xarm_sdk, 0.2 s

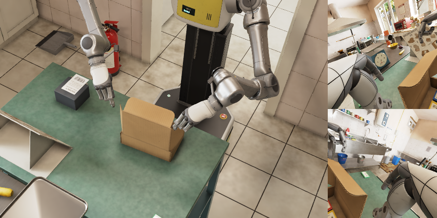R 758 -99 1087, 7 38 -92, 84 47 26, 31, tips 13 18 134, 16 83 136, 7 47 80, -11 43 71. L 751 199 1088, 9 -37 -93, -87 43 -26, 30, tips 13 -18 134, 17 -82 135, 7 -47 80, -11 -43 72. Base. Camera 1736 526 2362, -61 -25 -75, -43 90 5
right.set_servo_cartesian([758.4, -99.0, 1087.1, 164.4, -16.6, 123.6])
right.set_gripper_position(253)
right.move_thumb(13.2, 18.2, 134.3)
right.move_index(15.9, 83.2, 135.5)
right.move_middle(7.1, 47.3, 80.2)
right.move_ring(-10.6, 43.2, 71.0)
left.set_servo_cartesian([751.4, 199.3, 1088.2, -164.5, -16.3, -120.6])
left.set_gripper_position(246)
left.move_thumb(13.3, -18.3, 133.9)
left.move_index(16.7, -82.3, 135.4)
left.move_middle(6.9, -46.7, 79.9)
left.move_ring(-11.0, -43.2, 71.5)
base.move(0.0, 0.0, 0.0)

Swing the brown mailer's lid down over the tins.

right.set_servo_cartesian([757.5, -95.6, 1072.1, 164.4, -16.6, 123.6])
right.set_gripper_position(252)
right.move_thumb(12.8, 17.6, 133.9)
right.move_index(15.8, 83.6, 135.1)
right.move_middle(7.1, 47.0, 79.4)
right.move_ring(-10.6, 43.5, 70.6)
left.set_servo_cartesian([750.4, 196.2, 1072.7, -164.5, -16.3, -120.6])
left.set_gripper_position(243)
left.move_index(16.7, -82.5, 135.4)
left.move_middle(6.9, -46.7, 79.2)
left.move_ring(-11.0, -43.2, 71.6)
base.move(-0.1, 0.2, 0.0)
